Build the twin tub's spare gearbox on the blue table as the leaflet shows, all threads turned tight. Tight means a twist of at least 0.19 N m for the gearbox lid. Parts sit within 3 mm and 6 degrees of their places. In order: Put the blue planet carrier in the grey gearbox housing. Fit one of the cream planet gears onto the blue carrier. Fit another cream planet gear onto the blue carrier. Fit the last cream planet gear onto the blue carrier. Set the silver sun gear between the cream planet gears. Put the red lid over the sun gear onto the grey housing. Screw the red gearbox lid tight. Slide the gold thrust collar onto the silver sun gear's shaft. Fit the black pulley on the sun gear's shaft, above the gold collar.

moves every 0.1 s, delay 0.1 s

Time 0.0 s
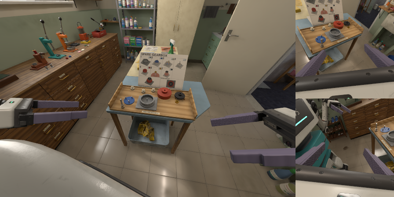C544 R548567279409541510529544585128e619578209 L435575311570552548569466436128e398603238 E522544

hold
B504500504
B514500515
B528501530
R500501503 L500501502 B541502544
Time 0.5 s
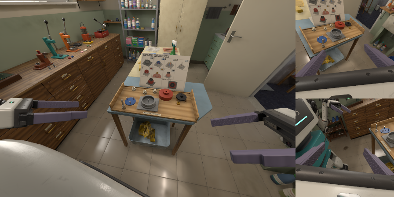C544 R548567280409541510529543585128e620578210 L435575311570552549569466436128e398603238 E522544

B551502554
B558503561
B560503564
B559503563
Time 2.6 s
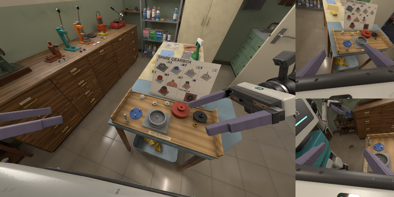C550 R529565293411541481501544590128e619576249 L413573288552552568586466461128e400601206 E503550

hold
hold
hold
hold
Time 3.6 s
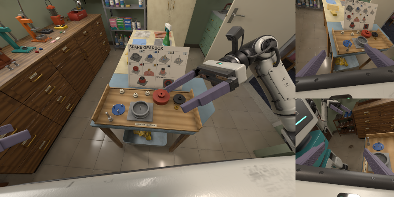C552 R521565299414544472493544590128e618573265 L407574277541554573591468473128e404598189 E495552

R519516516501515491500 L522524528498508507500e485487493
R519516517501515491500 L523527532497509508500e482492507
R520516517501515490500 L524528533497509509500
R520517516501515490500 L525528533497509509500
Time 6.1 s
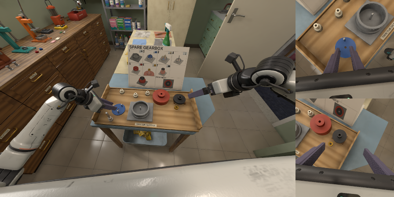C552 R569600334485587548596500529128e632557250 L447628332536587534569500427032e392592244 E495552

R500501499
hold
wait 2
L507501506500501500500
L514502512
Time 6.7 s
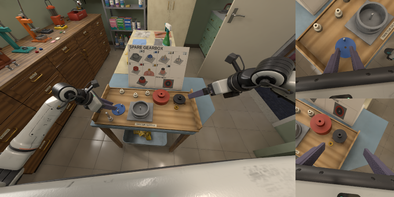C552 R569600333485587548596500529128e632557250 L448628332536587534569500427032e393592246 E495552

L518502515
L518503516
L516509514500501500500
L512514510
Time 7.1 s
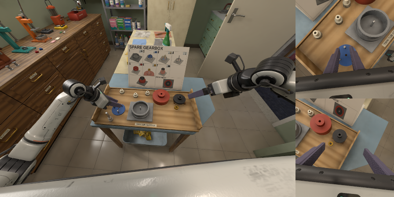C552 R569600333485587548596500529128e632557250 L455630339536587533568500427032e399593253 E495552

L506515505
L501513501
L500508500
L500503500
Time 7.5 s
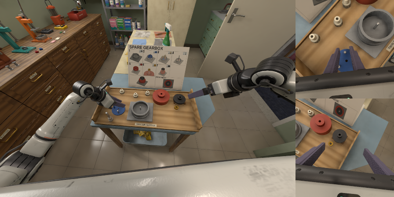C552 R569600333485587548596500529128e632557250 L458636340536587533567500426032e401594253 E495552

Le503503499
L500500500500500500468
hold
hold
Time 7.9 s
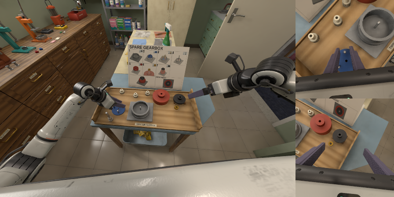C552 R569600333485587548596500529128e632557250 L458636341536587533567500426032e402595252 E495552

hold
hold
hold
L500498500
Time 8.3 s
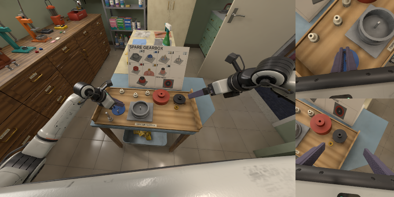C552 R569600333485587548596500529128e632557250 L458636341536587533567500426008e402595252 E495552

L501489500500497500500
L504478500500494500500
L508471501500489500500
L512469501500484501500
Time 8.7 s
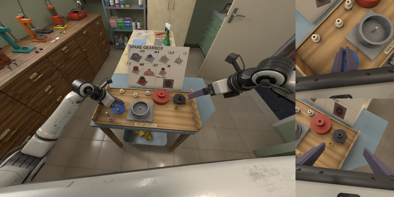C552 R569600333485587548596500529128e632557250 L460628341533587536574500433008e403594254 E495552

L518473500500481501500
L523479500500481500500
L528488499500482500500e523501516
L533494499500482500500e520496519
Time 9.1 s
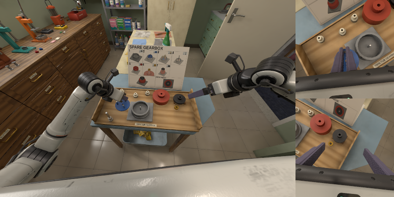C552 R569600333485587548596500529128e632557250 L469619341521587544590500456008e411595261 E495552

L535497499500482499500e520492522
L534498498500482499500e522490523
L532499497500482500500e523488523
L528499498500485500500e521487521
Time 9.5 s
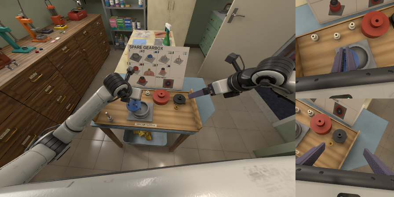C552 R569600333485587548596500529128e632557250 L484618340508587548598501483008e421591271 E495552

L518504499500491499500e512491513
L507509499500496499500e502497504
L502507499e498499501
L500502500
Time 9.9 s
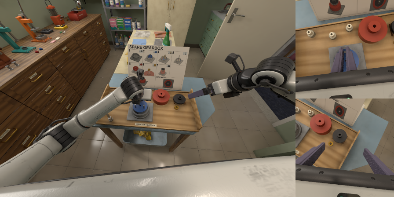C552 R569600333485587548596500529128e632557250 L489620339504587549600500491008e424588274 E495552

hold
L500500500
hold
L500501500
L500502500e497496503
L500504500e495494504
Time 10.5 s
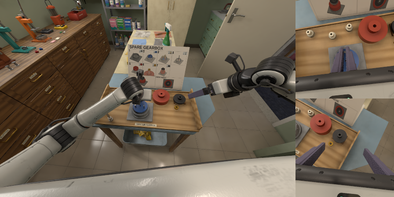C552 R569600333485587548596500529128e632557250 L489621339504587549600500491008e423588275 E495552

L499504500e495494503
L500505500e496495503
L500505500e496495503
L500505500e496495503
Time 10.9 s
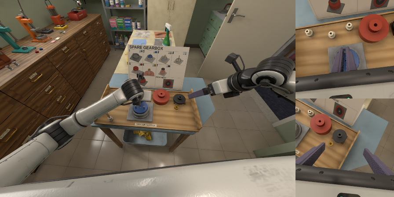C552 R569600333485587548596500529128e632557250 L489623339504587549600500491008e421586276 E495552

L500504500e496495503
L500505500e497496503
L500505500e497495503
L500505500e497495503
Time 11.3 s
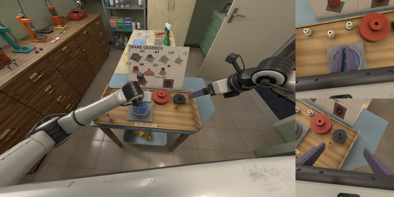C552 R569600333485587548596500529128e632557250 L489625339504587549600500491008e419583277 E495552

L499505500e497495503
L500505500e497495503
L500505500e497495503
L500505500e498495503
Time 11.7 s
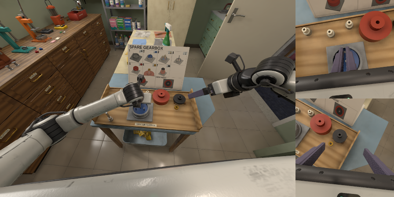C552 R569600333485587548596500529128e632557250 L489628340504587549600500491008e418581278 E495552

L500505500e498496502
L500505500e499498501
L500505500
hold
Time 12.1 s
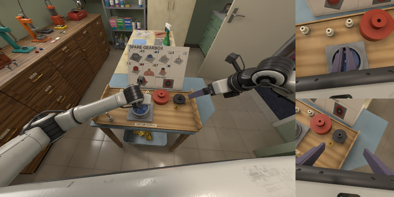C552 R569600333485587548596500529128e632557250 L489630340504587549600500491008e417581279 E495552

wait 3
L500501500500500500510
L500501500500500500506
hold
hold
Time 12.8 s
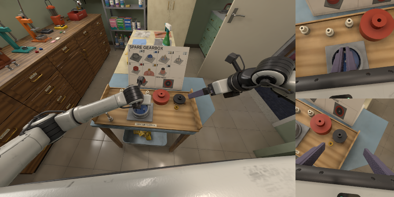C552 R569600333485587548596500529128e632557250 L489630340505587549600500491017e417581278 E495552

hold
hold
L500494500
L500484500
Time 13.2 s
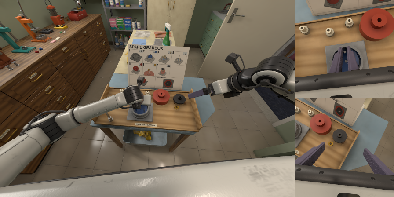C552 R569600333485587548596500529128e632557250 L489630340504587549600500491014e417580279 E495552

L493482506
L481489517501499500500
L470495528502499500528
L464498533502500500500
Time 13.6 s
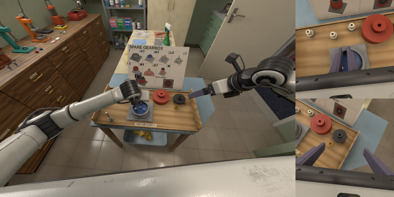C552 R569600333485587548596500529128e632557250 L483624345504587550600500492014e412577279 E495552

L462499535503500500500
L462500534503500500500
L462499534503500500500
L462499534503499500500
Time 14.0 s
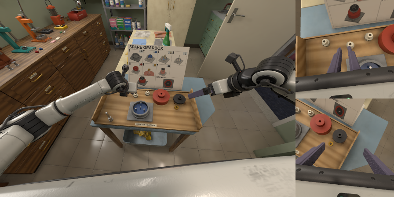C552 R569600333485587548596500529128e632557250 L467624360504585553600500492041e405573278 E495552

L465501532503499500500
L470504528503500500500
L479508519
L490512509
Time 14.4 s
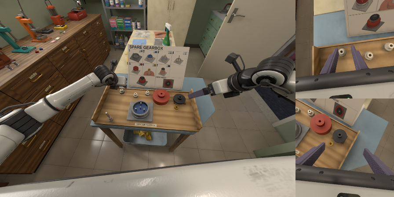C552 R569600333485587548596500529128e632557250 L453625373504583556600500492042e402571277 E495552

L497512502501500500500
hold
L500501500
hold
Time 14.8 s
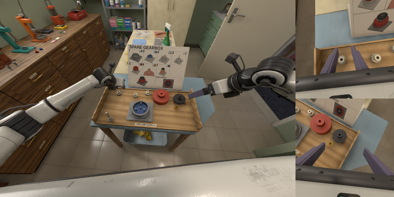C552 R569600333485587548596500529128e632557250 L451629374504582557600500492042e402573276 E495552

hold
L493500493500498500500
L484499485499496500500
L477500480499496500500
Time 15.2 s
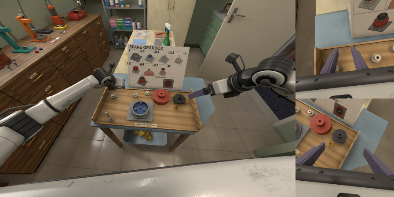C553 R569600333485587548596500529128e632557250 L449629372503582557600500494042e399573274 E495552

L476500479499496500500
L480500482498496500500
L487500487498497500500
L494500494
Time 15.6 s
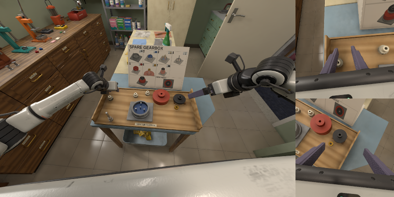C552 R569600333485587548596500529128e632557250 L440628364500583555600500500042e392573268 E495552

hold
L500500500500500500500
hold
L499500499500500500491
L493502495500501500500
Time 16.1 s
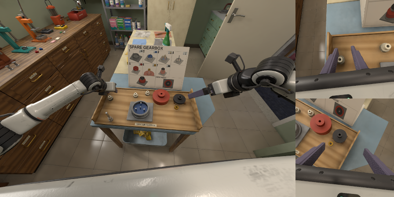C552 R569600333485587548596500529128e632557250 L439628363499583555600500501042e391573268 E495552

L488505491500503500500
L487509490499504500500
L489512491499503499500
L493513495
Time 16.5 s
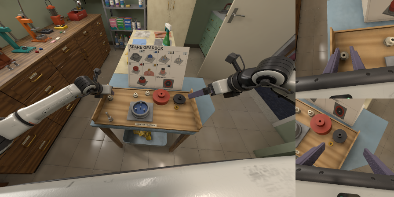C552 R569600333485587548596500529128e632557250 L434631359502584554600500497033e388572264 E495552

L498512498
L500507500
hold
hold
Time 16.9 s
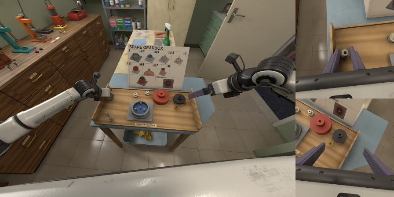C552 R569600333485587548596500529128e632557250 L433635358502584554600499496033e387573262 E495552

L500500500500500500467
hold
hold
hold
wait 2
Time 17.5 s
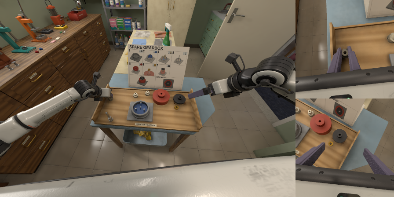C552 R569600333485587548596500529128e632557250 L433635358503584554600499496020e387573262 E495552

L500498500
L501490499500501500500
L505481498500502500500
L517477495500504500500
L530478491500507500500
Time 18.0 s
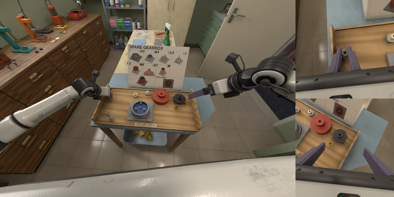C552 R569600333485587548596500529128e632557250 L435630358504584554600499494020e386571263 E495552

L540483487500508500500e507497511
L545488486500508500500e511499513
L548491485500508500500
L548492484500508500500
